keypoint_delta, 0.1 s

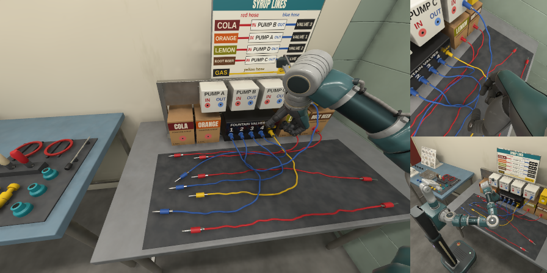R 235 314 398, -36 91 19, 92 32 23, 17, tips 17 25 106, 17 69 108, 6 44 74, -10 40 66, -21 39 59. Base. Head -6 41. Camera 567, 0 66 75, 100 0 0

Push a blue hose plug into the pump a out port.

R452515479497500487502501501t500500500i500500500m500500500r500500499l499500500 B500500500 E500500
